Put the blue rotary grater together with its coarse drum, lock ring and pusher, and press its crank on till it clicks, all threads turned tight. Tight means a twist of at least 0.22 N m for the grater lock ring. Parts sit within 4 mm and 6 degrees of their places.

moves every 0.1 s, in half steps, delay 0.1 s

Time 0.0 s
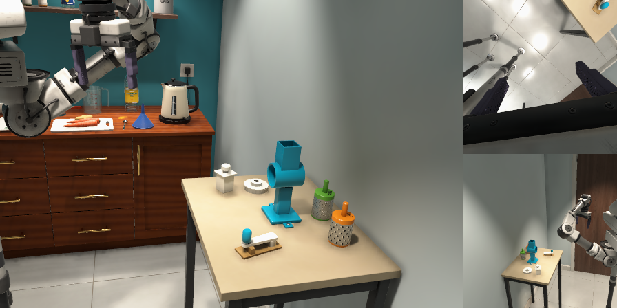C521 R443547460507600504595495468110e442528538

hold
B499498499
B496493498
B492485496
B488477494
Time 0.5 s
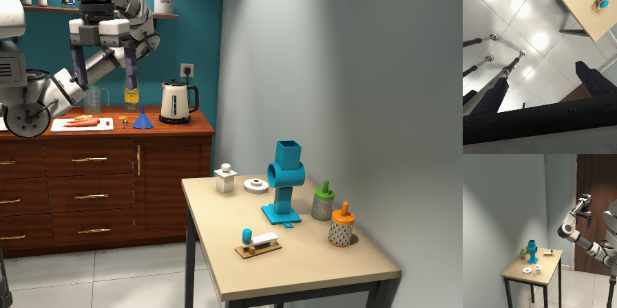C521 R443547458507600504595495468110e442528537

B485470492
B482465491
B480462490
B479460490
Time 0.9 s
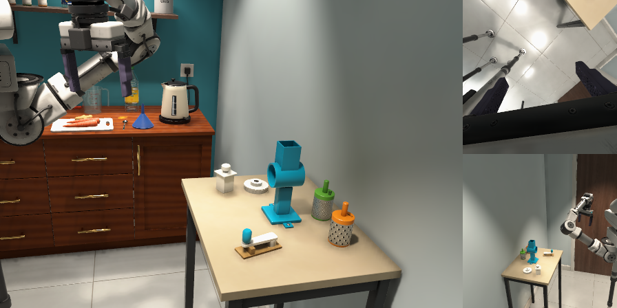C521 R444547441507600504594495466110e445528522

B478459490
B479460490
B480462490
B483467491
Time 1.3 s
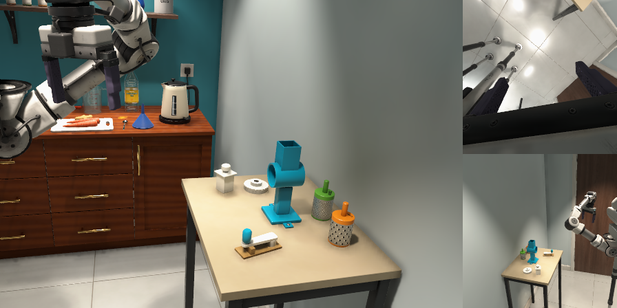C521 R445547415507600504593495462110e448528494

B486472492
B489479494
B493486496
B497494499
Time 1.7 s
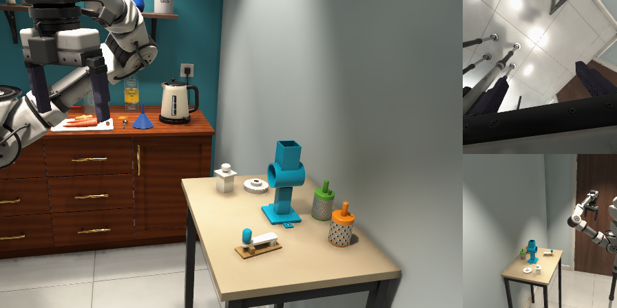C521 R445547402507600504592495461110e450528481

hold
hold
hold
hold
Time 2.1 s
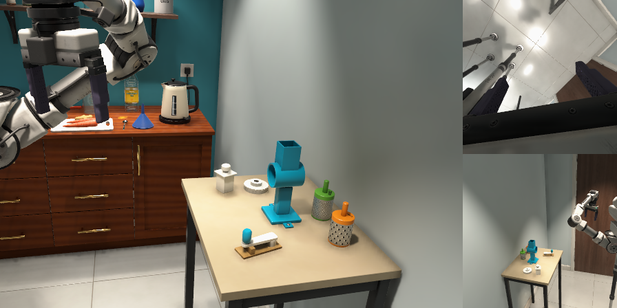C521 R445547403507600504592495461110e450528481

R502500498494500498460
R504500496484502495460
R512502495471504490460
R521502491461506483460
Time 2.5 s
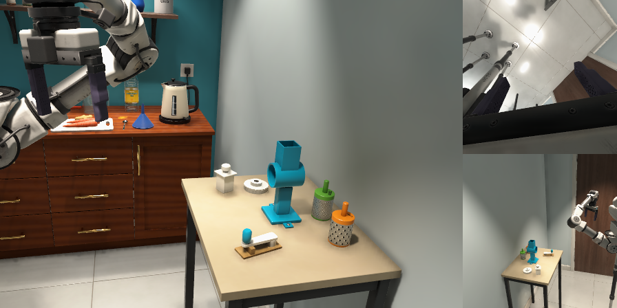C521 R446547402510599496591490461099e450529483

R536504496455508479460
R554506502457510477473e510580563
R577512513464514475500e495578576
R595518522472518474500e483574579
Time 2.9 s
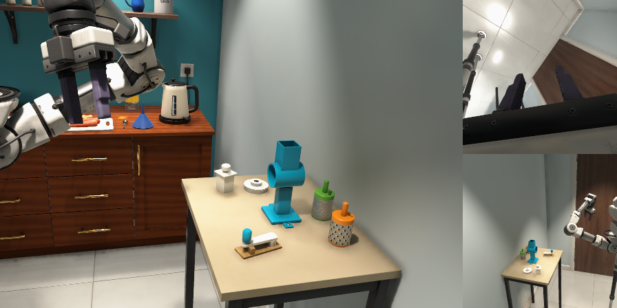C521 R454548401523591466585465462050e453542494

R610522536482518475500e486578565
R617526544492518475500e495582544
R621530550504516476500e498570530
R619534552511514479500e497550520
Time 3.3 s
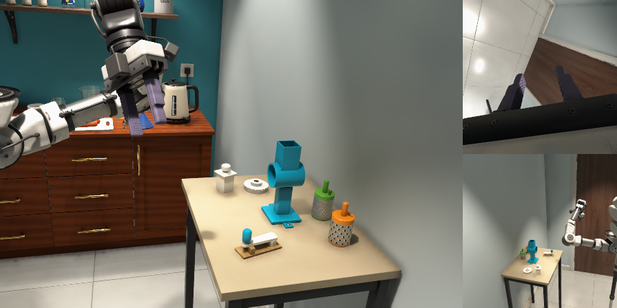C521 R477553409533582453572446456050e450558507

R616536556515514481500e497536512
R616536558519514483500e500526506
R616538562523514486500e500516504
R616540562525512488500e500508502
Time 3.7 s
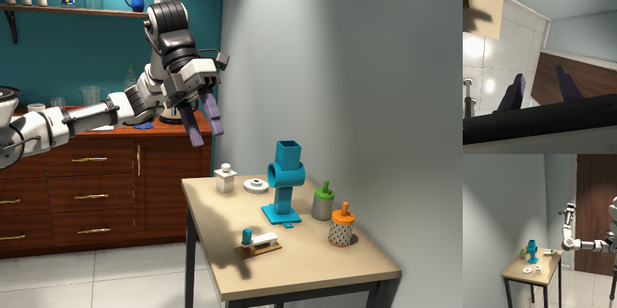C521 R504561423539583460558444440050e450568510

R614540564527512488500e507502492
R612542564527512490500e509498489
R610544564529512490500e511492485
R610544566531510490500e513490481
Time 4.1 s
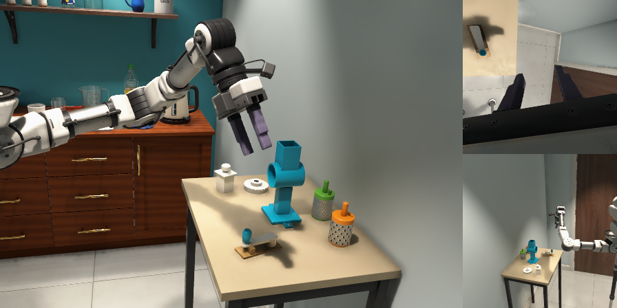C521 R527570436542586472547453426050e451568508

R608544567531510492500e516488477
R608546567530510494500e520488469
R606548569530510494500
R604548569532510496500
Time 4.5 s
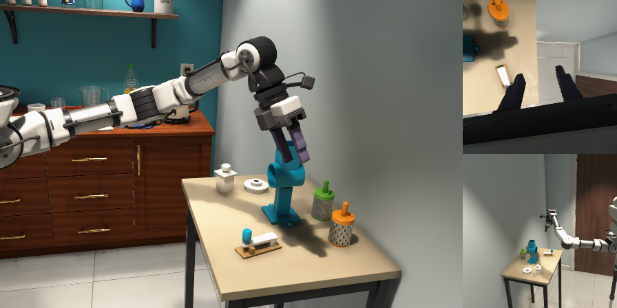C521 R546578449544589485540466415050e454567504

R599552571532510496500
R598556569532510498500
R588562568530510498500
R576560561530510498500
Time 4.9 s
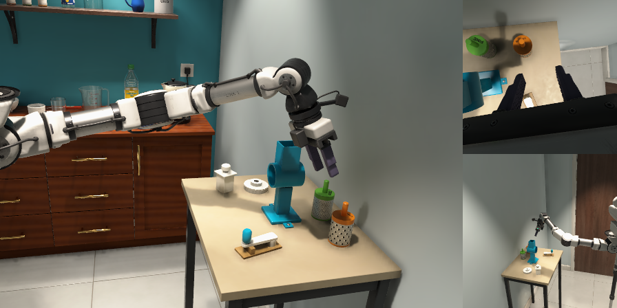C521 R569591466544590503532488406050e462567491

R553550546524506500500
R532534528516504499500
R515516513508502499500
hold
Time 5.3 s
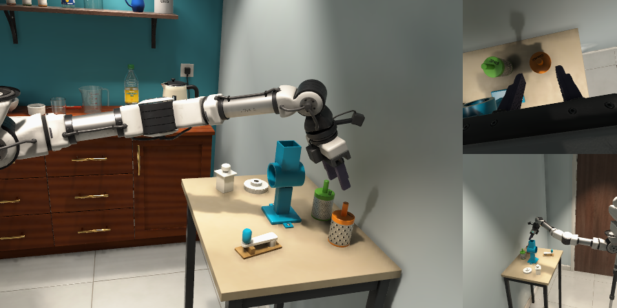C521 R576599473545588513528500404050e464569485

hold
hold
hold
hold
R506510500
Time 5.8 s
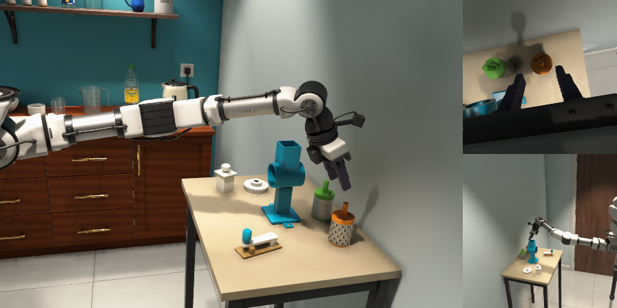C521 R576599473545588513528500404050e465568485

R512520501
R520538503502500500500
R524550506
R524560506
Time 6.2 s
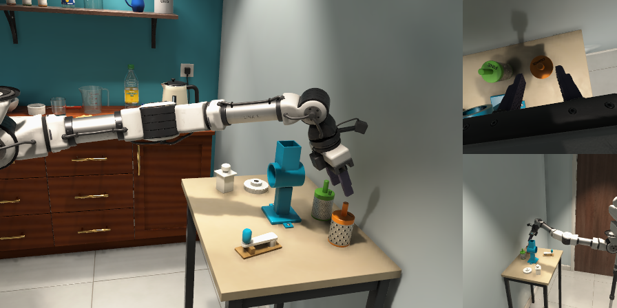C521 R579604474545588514528501404050e466570482

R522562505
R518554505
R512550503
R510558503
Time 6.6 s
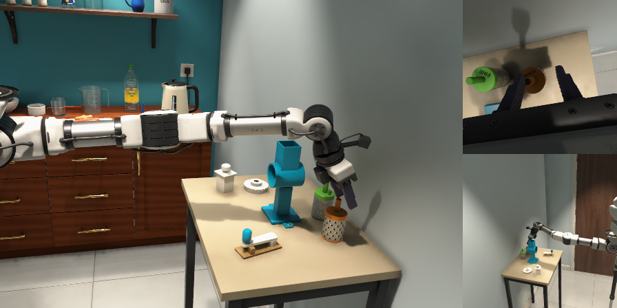C521 R583611474546587515528502404050e468574476

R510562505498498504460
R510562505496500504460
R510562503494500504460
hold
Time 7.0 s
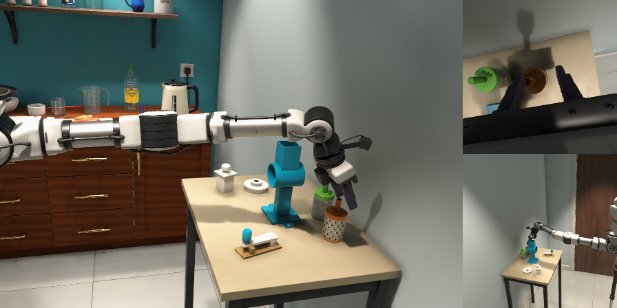C521 R583612474546587518529505404050e468574474

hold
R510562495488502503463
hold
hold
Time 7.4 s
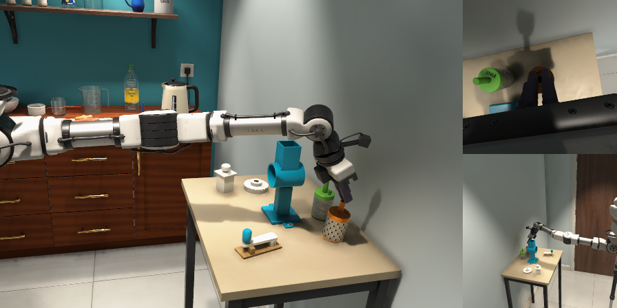C521 R584611476547586518529504404002e468573474

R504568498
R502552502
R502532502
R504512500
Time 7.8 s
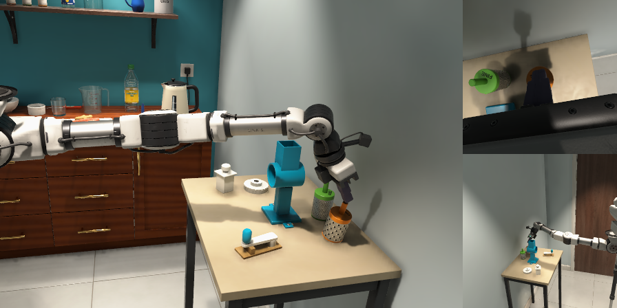C521 R584610475547587516528502404000e468573474

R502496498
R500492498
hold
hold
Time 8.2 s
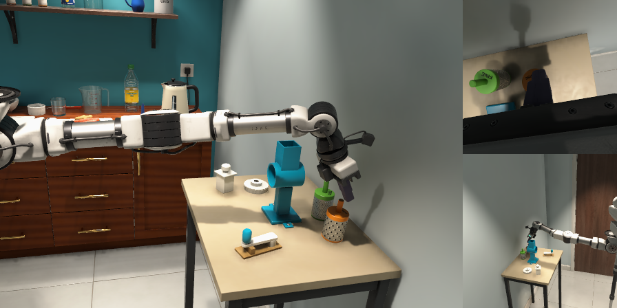C521 R584609475545588514528501404000e469571471

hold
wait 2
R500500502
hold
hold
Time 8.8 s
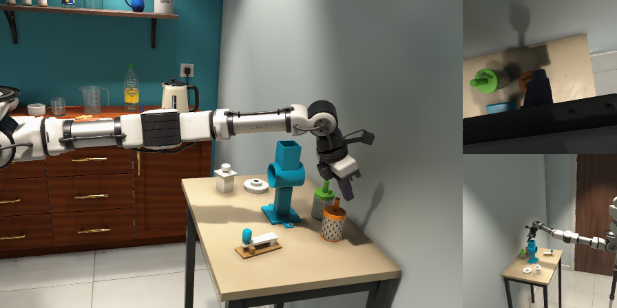C521 R584609475545588514528501404000e469571471

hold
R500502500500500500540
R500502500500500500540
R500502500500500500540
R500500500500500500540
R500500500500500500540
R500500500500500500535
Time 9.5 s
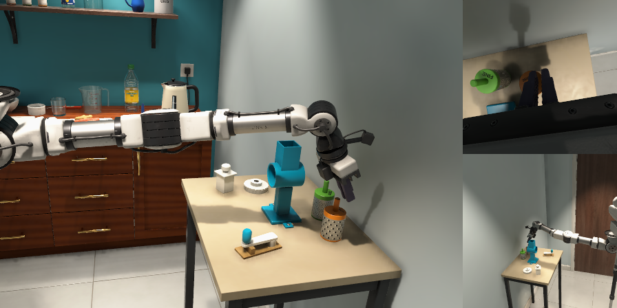C521 R584609475545588514528501404022e469571471

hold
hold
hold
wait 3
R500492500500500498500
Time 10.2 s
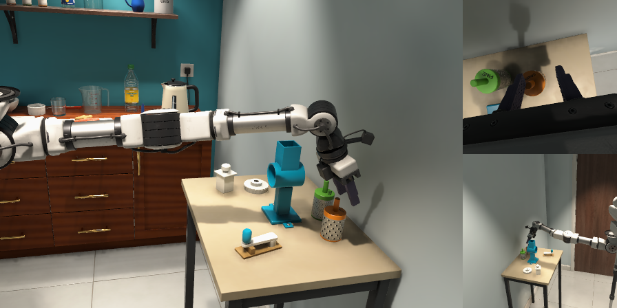C521 R584609475545588514528501404050e469571471

R500484500500500496500
R496472502501500490500e486496553
R490468505501500486500
R475474514500500494500
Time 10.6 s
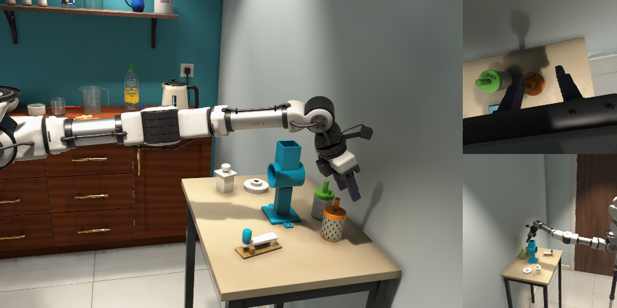C521 R583605475550585515528500404050e466571481

R467488518500498502500
R469498518499498510500
R477506516499498512500
R487506509
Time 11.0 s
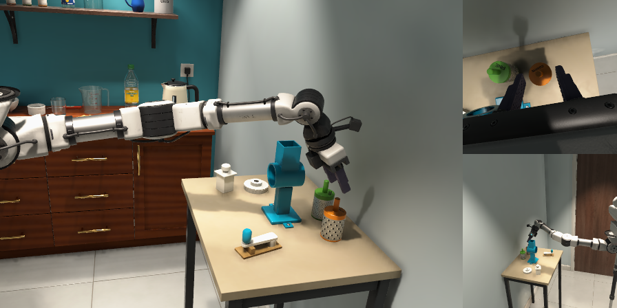C521 R577603479546587515530501404050e464571487

R496504502500500504500
hold
R500500500
R500502500
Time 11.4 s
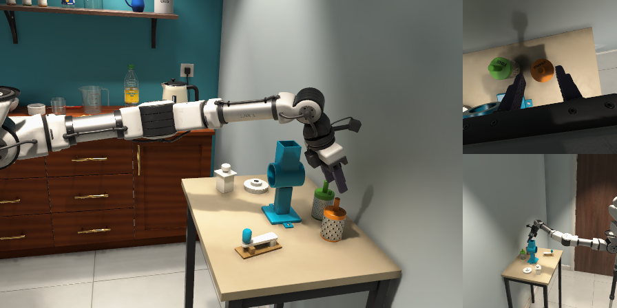C521 R577604479545588515530501404050e464571487

R502512502
R506524502
R510542503
R514554503
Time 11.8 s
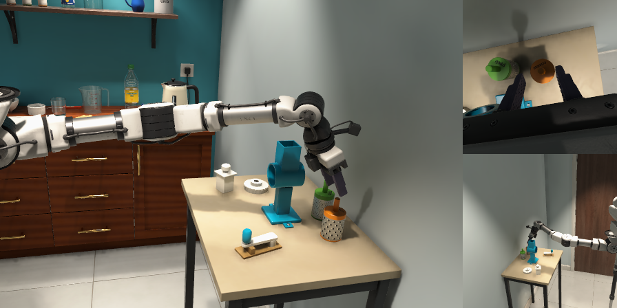C521 R578608480545588515530501404050e464573487

R514556505
R512548505
R508534503
R504520500
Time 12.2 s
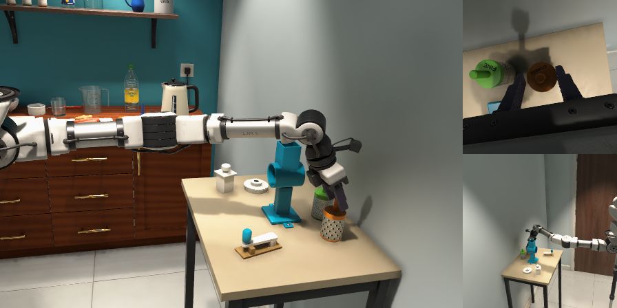C521 R580618480545588515529501404050e465578484

R502508500
hold
hold
R500500502500500500460
R500500502500500500460
